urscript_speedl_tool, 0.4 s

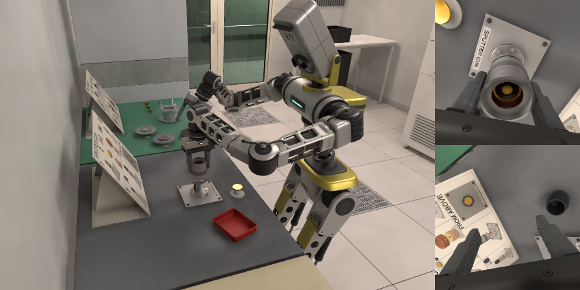R -126 540 1290, -51 84 -19, 84 53 9, 77. L -67 614 1054, 0 100 0, -89 0 -46, 57. Base. Camera 740, 0 45 90, 100 0 0

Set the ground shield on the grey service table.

speedl(in_tool([0.000, 0.000, 0.000, 0.00, 0.00, 0.00]), a=5) # right
rq_move(78) # right
speedl(in_tool([0.000, 0.001, -0.035, 0.00, 0.00, -0.01]), a=5) # left
rq_move(145) # left
set_base([0.000, 0.000, 0.000])
